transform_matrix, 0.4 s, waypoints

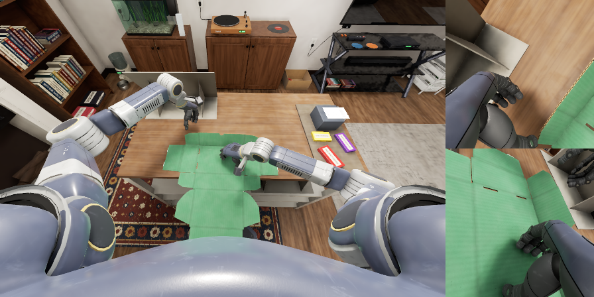R 387 -34 837, 0 0 -100, 61 79 0, 58, tips 14 9 124, 21 83 125, 4 83 125, -13 85 122, -28 87 109. L 557 158 915, -32 13 -94, -87 36 35, 60, tips 15 -9 125, 21 -84 125, 4 -85 126, -12 -85 122, -27 -84 111. Base. Head 0 60. Camera 72 0 1484, 51 0 -86, 0 -100 0
right matrix: -0.792 0.611 -0.002 0.387 0.611 0.792 0.005 -0.034 0.004 0.003 -1.000 0.837; gripper: 0.058; thumb: 0.014 0.009 0.124; index: 0.021 0.083 0.125; middle: 0.004 0.083 0.125; ring: -0.013 0.085 0.122; little: -0.028 0.087 0.109
left matrix: -0.382 -0.867 -0.318 0.557 -0.924 0.358 0.134 0.158 -0.002 0.345 -0.938 0.915; gripper: 0.060; thumb: 0.015 -0.009 0.125; index: 0.021 -0.084 0.125; middle: 0.004 -0.085 0.126; ring: -0.012 -0.085 0.122; little: -0.027 -0.084 0.111
base: 0.000 0.000 0.000
head: 0.001 1.047

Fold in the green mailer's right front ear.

right matrix: -0.792 0.611 -0.008 0.385 0.611 0.792 -0.006 -0.037 0.003 -0.009 -1.000 0.828; gripper: 0.062; thumb: 0.016 0.009 0.125; index: 0.022 0.086 0.125; middle: 0.004 0.087 0.126; ring: -0.013 0.084 0.122; little: -0.028 0.088 0.110
left matrix: -0.374 -0.862 -0.344 0.569 -0.928 0.347 0.139 0.160 -0.001 0.371 -0.929 0.862; little: -0.028 -0.088 0.109
head: 0.004 1.046
